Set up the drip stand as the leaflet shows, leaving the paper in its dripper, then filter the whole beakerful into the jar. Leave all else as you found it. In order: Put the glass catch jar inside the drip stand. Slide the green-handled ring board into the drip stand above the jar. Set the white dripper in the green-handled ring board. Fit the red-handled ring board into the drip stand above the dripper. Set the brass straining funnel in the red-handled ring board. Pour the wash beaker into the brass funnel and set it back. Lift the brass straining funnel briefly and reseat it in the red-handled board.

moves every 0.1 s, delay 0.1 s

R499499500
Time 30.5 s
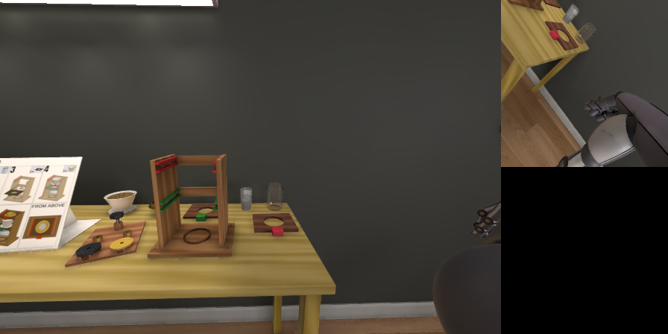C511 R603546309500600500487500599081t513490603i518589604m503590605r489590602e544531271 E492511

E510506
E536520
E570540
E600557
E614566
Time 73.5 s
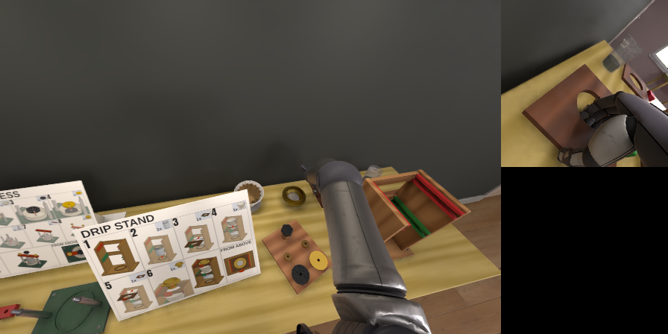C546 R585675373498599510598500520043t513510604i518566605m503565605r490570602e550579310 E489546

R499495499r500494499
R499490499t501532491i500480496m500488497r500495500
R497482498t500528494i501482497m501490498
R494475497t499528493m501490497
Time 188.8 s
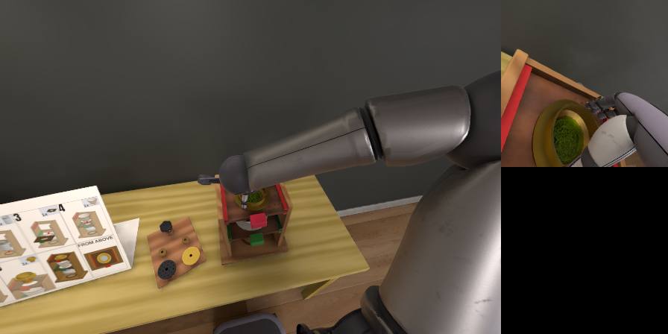C546 R503606324500600500537500593081t513485600i518591603m503595603r489595600e557524281 E489546

hold
hold
hold
hold
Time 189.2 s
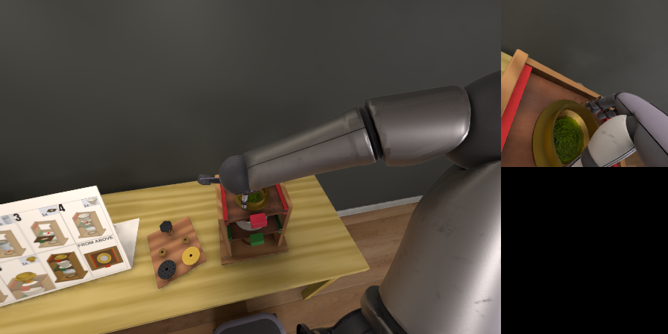C546 R503606324500600500537500593081t513485600i518592603m503595603r489595600e557524281 E489546

hold
hold
hold
Ri500503498
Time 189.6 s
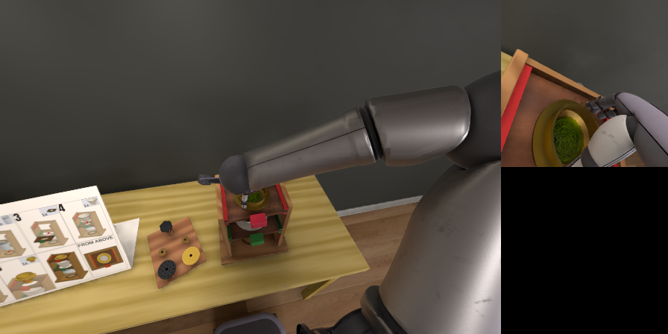C546 R503606324500600500537500593081t513485600i518592603m503595603r489595600e557524281 E489546

Ri500503498
hold
hold
Rt500504502i500493502m500495502r501496503
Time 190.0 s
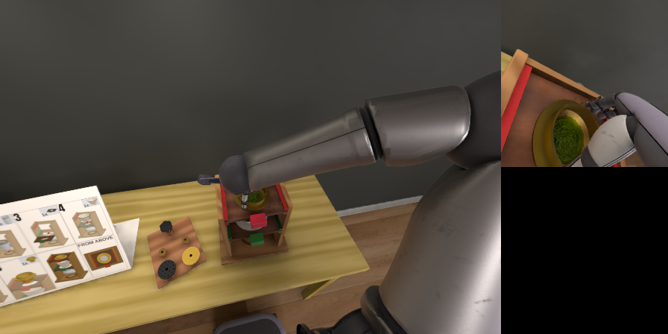C546 R503606324500600500537500593081t513485600i517592603m503595603r489595600e557524281 E489546

hold
Rt500504502m500495502r500495502
Rt500503502i500502499m500496501r500493501
Rm500496501r500494500
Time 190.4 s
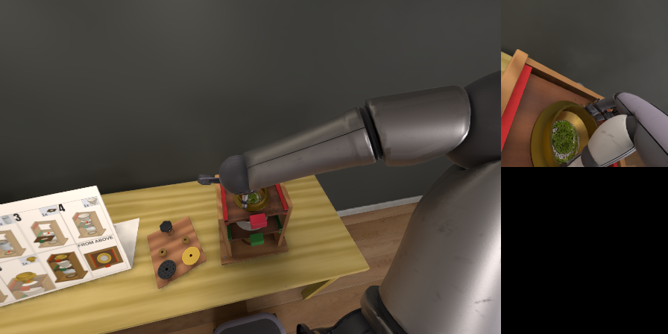C546 R503606324500600500537500593081t512488602i517582606m503590605r490590602e557524281 E489546

Rt500499499m500494500r500495500
Rm500494500r500496500
Rm500495500r500495500
Rm500494500
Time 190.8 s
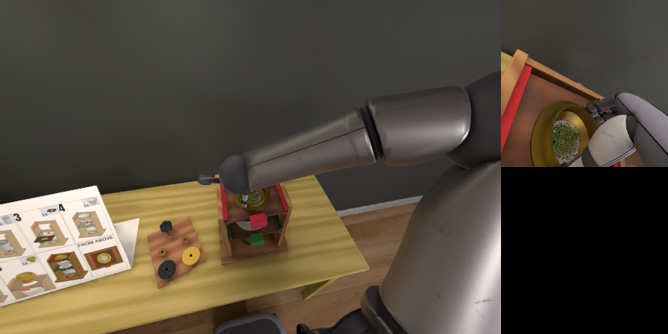C546 R503606324500600500537500593081t513487602i517583606m503583605r490583602e557524281 E489546

Rt500498499m500494500r500495500
Rm500495500r500495500
Rm500499501
Rt500513503i500496501m500496500r500499500
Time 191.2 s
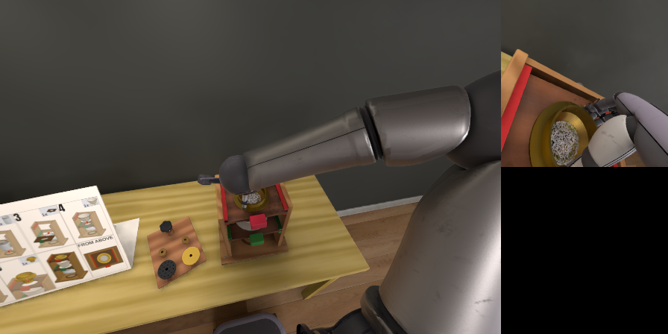C546 R503606324500600500537500593081t512486601i517583606m503577605r490577602e557524281 E489546

Rt501529504i500487502m500492499r500501500
Rt501541502i500480502m500488499
Rm501487499
Rt501537500i499480501m501485498r500499500
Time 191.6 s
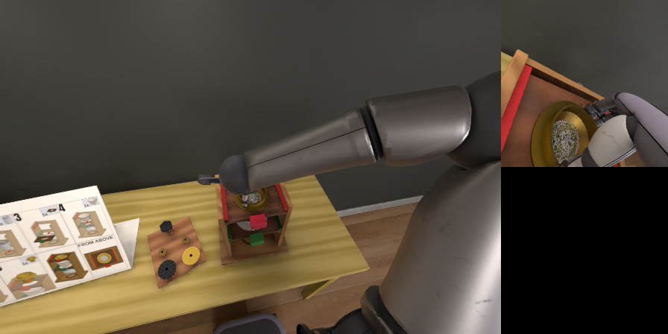C546 R503606324500600500537500593075t513492603i518580607m503578605r490577602e557524281 E489546

R500500500i499480501
R499498500499500498500i499480501
R498496500498500495500
R497494501497500492500
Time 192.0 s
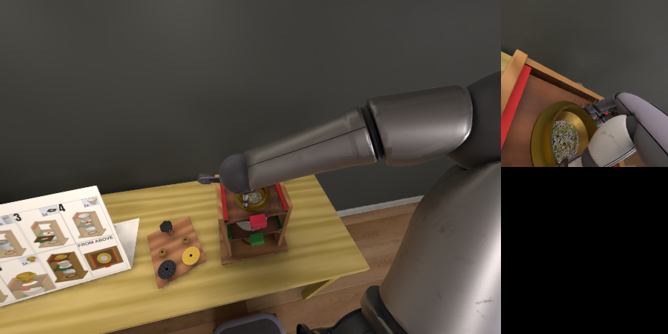C546 R503606324500600500537500593075t513492603i518580607m503578605r490576602e557524281 E489546

R495493501496500488500
R494492501494500486500e478499506
R494492501494500484500e475500507
R494492501494500484500
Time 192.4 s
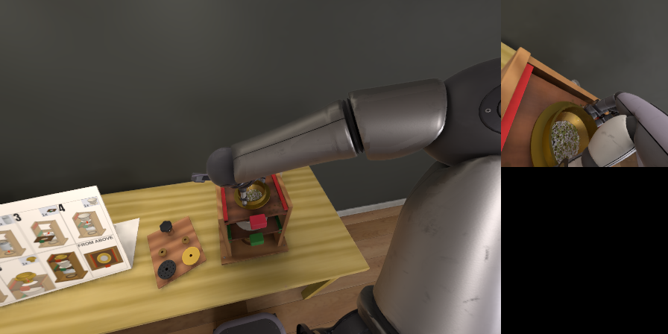C546 R502604325513599495537500593075t513492603i518580607m503578605r490576602e552523282 E489546

R494493501494500484500
R494494501494500486500
R494495501495500488500
R496496501496500491500
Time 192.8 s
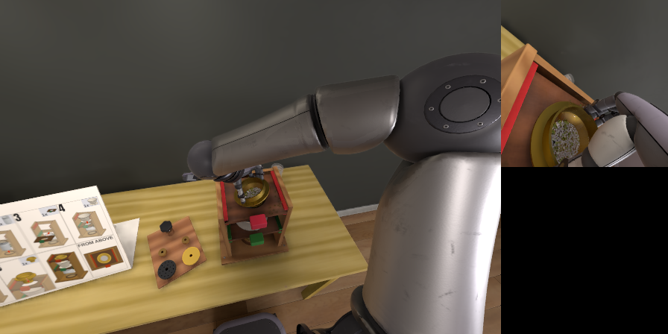C546 R501602325528595489537500593075t513492603i518580607m503578605r490576602e543524284 E489546

hold
hold
R499499499500500499500
R499499499500500499500
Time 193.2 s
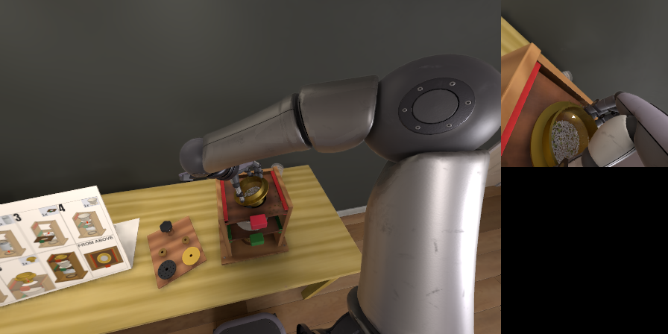C546 R501601325535592485537501593075t513492603i518580607m503578605r490576602e539524284 E489546

Rt502536500i498480501
R499499500500500499500
hold
R499499500500500499500
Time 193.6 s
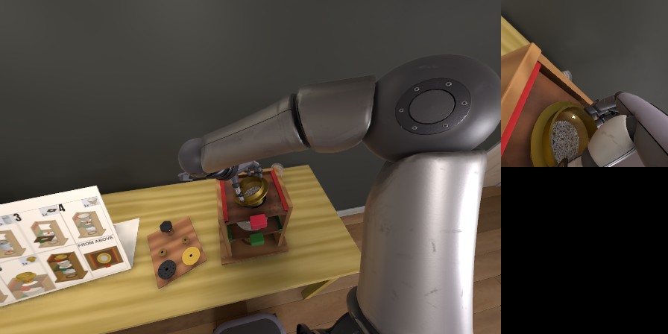C546 R501601325536592485537500593075t513492603i517580607m503578605r490576602e539524284 E489546

hold
hold
R499499499500500499500
R500500499500500500500
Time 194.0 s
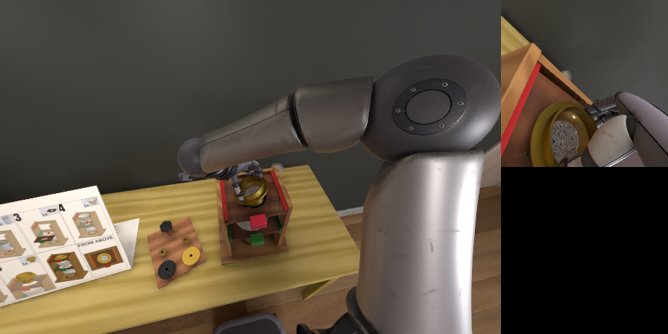C546 R501601325537592485537500593075t514492603i517580607m503578605r490576602e538524284 E489546

R500500498501500503500
R502501498503500507500t500535500i499480501
R504502498505500512500
R506503497506500515500
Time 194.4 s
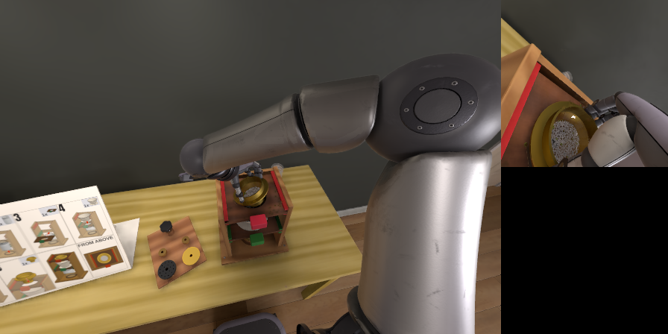C546 R501601325534593486537500593075t513492603i517580607m503578605r490576602e540524284 E489546

R506504497507500518500e534500494
R506504497507500519500e535501494
R505503497507500519500e535502494
R504503497506500516500e530502494
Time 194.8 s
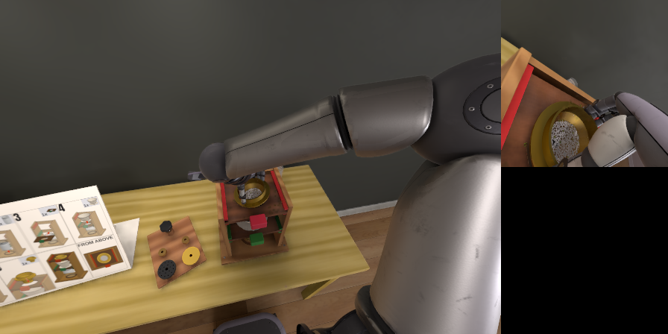C546 R502602325517598493537500593075t513491603i517580607m503578605r490576602e549523282 E489546

R503502497505500512500
R501501498503500508500
Rt499535501i499480501m501485499
hold
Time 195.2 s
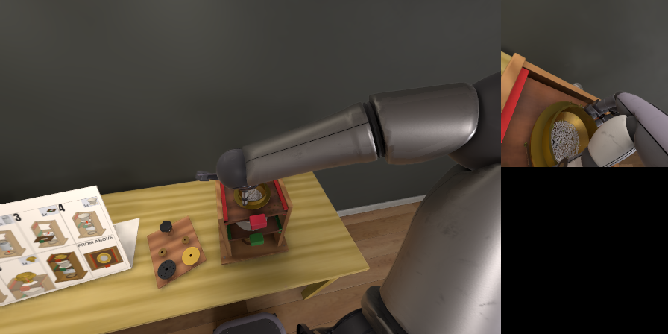C546 R503603324501600499537500593075t513491603i517580607m503578605r490576602e557524281 E489546

hold
R499499499
hold
hold
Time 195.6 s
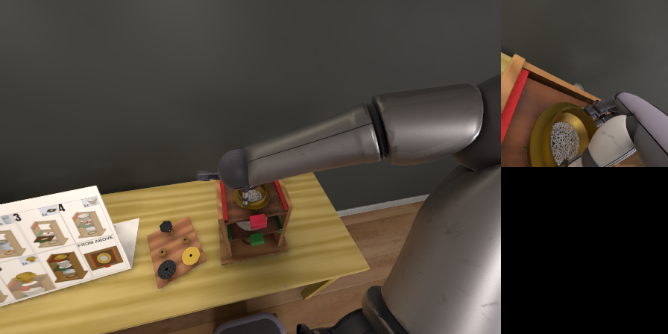C546 R503603324500600499537501593075t512490603i517578607m503576606r490576602e558524280 E489546

hold
hold
hold
hold
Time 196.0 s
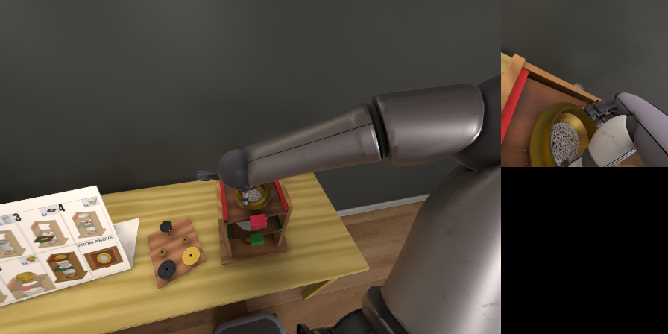C546 R503603324500600499537501593075t511490603i517578607m503576606r490576602e558524280 E489546

R499500500501500500500
R500500501501500501500t502536501i499482501m501487498
R500501502
R500502503501500502500
